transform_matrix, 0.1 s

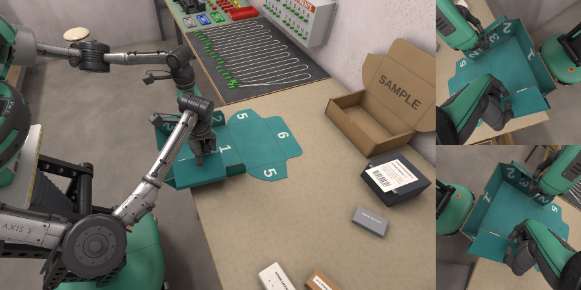R 479 -94 93, -10 -46 -88, 20 86 -47, 0, tips 16 37 105, 19 52 108, 6 45 63, -10 42 57, -22 42 51. L 487 117 94, -7 47 -88, -15 87 48, 0, tips 16 -36 105, 19 -51 108, 6 -45 63, -10 -43 57, -22 -41 51. Base. Camera 419 -531 693, 17 62 -76, 95 -30 -4
right matrix: -0.974 0.203 -0.102 0.479 0.228 0.859 -0.459 -0.094 -0.006 -0.470 -0.883 0.093; gripper: 0.000; thumb: 0.016 0.037 0.105; index: 0.019 0.052 0.108; middle: 0.006 0.045 0.063; ring: -0.010 0.042 0.057; little: -0.022 0.042 0.051
left matrix: -0.986 -0.151 -0.068 0.487 -0.165 0.866 0.472 0.117 -0.012 0.477 -0.879 0.094; gripper: 0.000; thumb: 0.016 -0.036 0.105; index: 0.019 -0.051 0.108; middle: 0.006 -0.045 0.063; ring: -0.010 -0.043 0.057; little: -0.022 -0.041 0.051
base: 0.000 0.000 0.000

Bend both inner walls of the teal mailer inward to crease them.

right matrix: -0.973 0.206 -0.109 0.479 0.233 0.856 -0.461 -0.101 -0.001 -0.473 -0.881 0.078; thumb: 0.020 0.058 0.092; index: 0.024 0.034 0.093; ring: -0.011 0.042 0.056; little: -0.021 0.041 0.052
left matrix: -0.985 -0.154 -0.080 0.487 -0.174 0.862 0.477 0.125 -0.004 0.483 -0.875 0.079; thumb: 0.021 -0.058 0.092; index: 0.023 -0.033 0.092; ring: -0.010 -0.042 0.056; little: -0.022 -0.042 0.051
